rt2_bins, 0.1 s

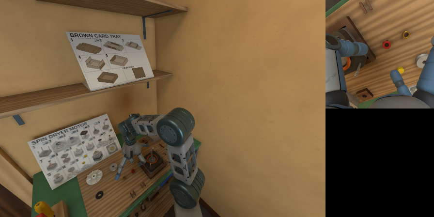R 495 117 116, 0 0 -100, 81 59 -1, 67, tips 0 -41 148, 124 0 138, 0 45 154, -124 0 138. Base. Camera 24 129 731, 80 -33 -50, -38 -93 0

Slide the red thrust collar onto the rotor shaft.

0 128 131 121 128 128 133 181 128 131 125 128 128 128 128 125 123 128 128 128 128 128 128
